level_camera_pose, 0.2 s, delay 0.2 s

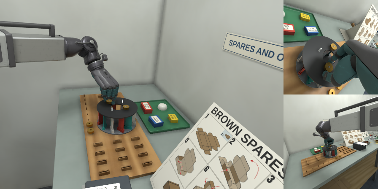R -101 376 699, -1 100 0, 83 0 -55, 7, tips 15 28 122, 16 67 123, 7 32 73, -8 28 66, -17 31 57. Base. Camera 1335, 4 43 90, 100 -9 0
R475594425499600500583500445007t500500500i500500500m500500500r500500500l500500500 B500500500

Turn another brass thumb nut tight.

R475594425499600500595501532012t500498500i500503500m500503509r500502508l500501510
